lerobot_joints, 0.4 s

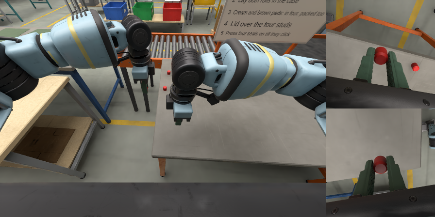R joints 118 24 -88 112 90 -92 -1, 423 -54 116, 0 -1 -100, -100 1 0, 21. L joints 123 20 -91 82 94 -91 -27, 559 75 140, 1 0 -100, 100 0 1, 21. Torso joints 385. Base. Head 0 53. Camera 196 0 480, 60 0 -80, 0 -100 0
{"right_j1.pos": 117.9, "right_j2.pos": 23.8, "right_j3.pos": -88.0, "right_j4.pos": 112.2, "right_j5.pos": 90.2, "right_j6.pos": -92.2, "right_j7.pos": -1.3, "right_grip.pos": 19, "left_j1.pos": 122.8, "left_j2.pos": 19.6, "left_j3.pos": -90.8, "left_j4.pos": 82.4, "left_j5.pos": 93.5, "left_j6.pos": -90.9, "left_j7.pos": -27.3, "left_grip.pos": 19, "t1.pos": 385.4, "forward.pos": 0.0, "left.pos": 0.0, "turn_left.pos": 0.0, "pan.pos": 0.1, "tilt.pos": 53.0}

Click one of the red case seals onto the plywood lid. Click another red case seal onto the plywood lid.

{"right_j1.pos": 119.9, "right_j2.pos": 32.6, "right_j3.pos": -85.6, "right_j4.pos": 118.3, "right_j5.pos": 94.0, "right_j6.pos": -94.3, "right_j7.pos": -3.7, "right_grip.pos": 0, "left_j1.pos": 126.0, "left_j2.pos": 28.2, "left_j3.pos": -90.7, "left_j4.pos": 96.1, "left_j5.pos": 96.6, "left_j6.pos": -92.1, "left_j7.pos": -22.2, "left_grip.pos": 0, "t1.pos": 384.2, "forward.pos": 0.0, "left.pos": -0.1, "turn_left.pos": 0.0, "pan.pos": 0.0, "tilt.pos": 53.0}
